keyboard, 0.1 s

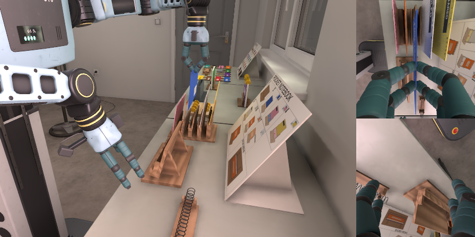R -135 323 470, 30 93 22, -58 0 82, 112, tips 19 -66 131, 19 66 131, -19 66 131, -19 -66 131. L 60 146 792, 1 100 1, 98 -1 -22, 0, tips 19 5 129, 19 -5 130, -19 -5 130, -19 5 130. Base. Camera 434, 1 39 92, 100 -1 0

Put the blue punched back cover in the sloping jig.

L> a9 f4 s19
